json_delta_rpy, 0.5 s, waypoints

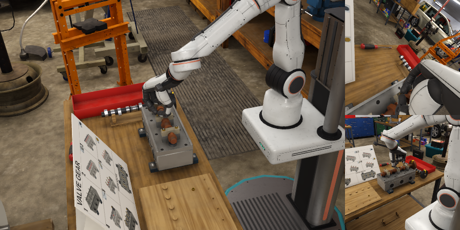R 559 -6 154, -1 0 -100, 52 -86 0, 0, tips 24 54 155, 26 78 157, 9 64 91, -14 61 81, -31 59 73. Base. Camera 758 1172 958, -17 -81 -56, -97 24 -5

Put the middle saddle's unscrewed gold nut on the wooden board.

{"arm": {"position": {"x": 1.9, "y": -1.0, "z": -0.1}, "rotation": {"roll": 0.1, "pitch": -0.5, "yaw": 38.3}, "thumb": {"thumb_x": 2.0, "thumb_y": 11.1, "thumb_z": -5.1}, "index": {"index_x": 1.8, "index_y": -10.8, "index_z": -5.1}, "middle": {"middle_x": 0.0, "middle_y": 0.2, "middle_z": -0.3}, "ring": {"ring_x": -0.1, "ring_y": 0.6, "ring_z": -0.4}, "little": {"little_x": 0.4, "little_y": 0.1, "little_z": -0.4}}, "base": {"forward": 0.0, "left": 0.1, "turn_left": 0.0}}
